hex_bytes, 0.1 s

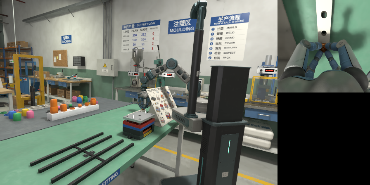R 59 351 1437, 0 100 0, -21 0 98, 20, tips 0 -20 157, 20 0 157, 0 19 157, -19 0 157. Base. Camera 1207, 1 15 99, 100 -5 0

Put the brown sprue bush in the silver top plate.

8008007F4800800800E198007E67FD80080080080080E7FF7F38007FD800800800
